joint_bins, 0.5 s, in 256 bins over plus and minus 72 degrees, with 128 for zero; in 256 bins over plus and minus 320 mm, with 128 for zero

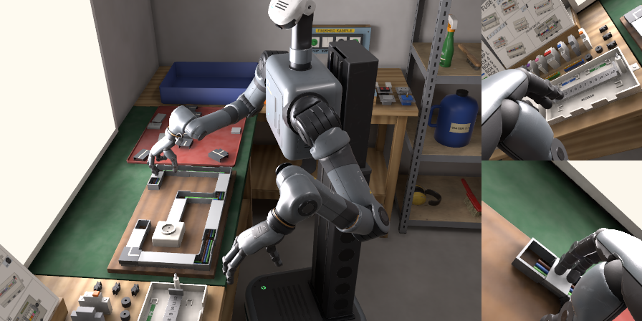R joints 8 41 -34 124 12 -87 62, 490 -199 863, -11 4 -99, 96 -25 -11, 52, tips 17 13 123, 27 81 125, 6 82 125, -13 40 66. L joints -25 29 55 140 65 -99 -9, 296 504 1024, 0 0 -100, -100 0 0, 96, tips 17 13 122, 29 -106 123, 6 -107 125, -18 -107 121. Torso joints 673. Base. Camera 438 1307 1839, -13 -83 -54, -98 17 -4

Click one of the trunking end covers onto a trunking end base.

128 128 129 129 129 126 128 138 128 128 128 128 127 128 128 127 128 128 128 128 128 128 128 128 128 128 128 255 128 128 128 128 128 128 128 128 128 128 128 128 128 128 128 128
